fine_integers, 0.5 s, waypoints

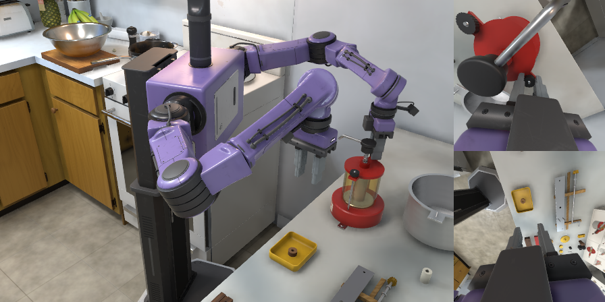R 417 -247 1101, 0 0 -100, 93 -37 0, 34. L 560 79 1004, 0 0 -100, -30 95 0, 22. Base. Camera 528 -1101 1662, -29 81 -51, 94 34 0
41721,-24707,110144,-25973,-17634,16,3412,55959,7880,100367,-4772,31017,13,2217,0,0,0

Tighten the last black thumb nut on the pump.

41752,-24671,110137,-25976,-17634,23,3412,55848,7922,100252,15300,27443,98,14,2,-1,-3
